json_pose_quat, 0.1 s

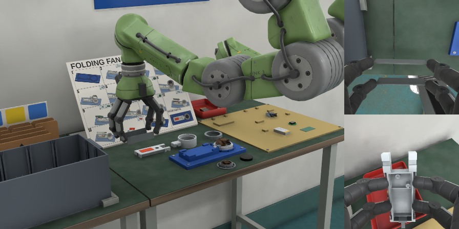R 717 -389 889, 63 -39 -67, -57 -82 -6, 29, tips 18 -23 130, 18 21 130, -18 22 130, -18 -22 130. L 471 208 930, 0 0 -100, -21 -98 0, 75, tips 18 43 146, 18 -48 146, -18 -46 146, -18 46 146. Base. Camera -369 913 1327, 68 -67 -31, -71 -70 -3
{"right": {"position": [0.717, -0.389, 0.889], "rotation": [0.098, 0.868, -0.286, 0.393], "gripper": 0.029, "thumb": [0.018, -0.023, 0.130], "index": [0.018, 0.021, 0.130], "middle": [-0.018, 0.022, 0.130], "ring": [-0.018, -0.022, 0.130]}, "left": {"position": [0.471, 0.208, 0.930], "rotation": [0.001, 0.994, -0.105, -0.001], "gripper": 0.075, "thumb": [0.018, 0.043, 0.146], "index": [0.018, -0.048, 0.146], "middle": [-0.018, -0.046, 0.146], "ring": [-0.018, 0.046, 0.146]}, "base": [0.000, 0.000, 0.000]}

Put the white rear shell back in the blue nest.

{"right": {"position": [0.665, -0.355, 0.899], "rotation": [0.089, 0.862, -0.349, 0.356], "gripper": 0.013, "thumb": [0.018, -0.021, 0.130], "index": [0.017, 0.016, 0.128], "middle": [-0.019, 0.017, 0.128], "ring": [-0.019, -0.017, 0.129]}, "left": {"rotation": [0.002, 0.994, -0.105, -0.001], "gripper": 0.061, "thumb": [0.018, 0.039, 0.146], "index": [0.018, -0.043, 0.146], "middle": [-0.018, -0.042, 0.146], "ring": [-0.018, 0.043, 0.146]}}
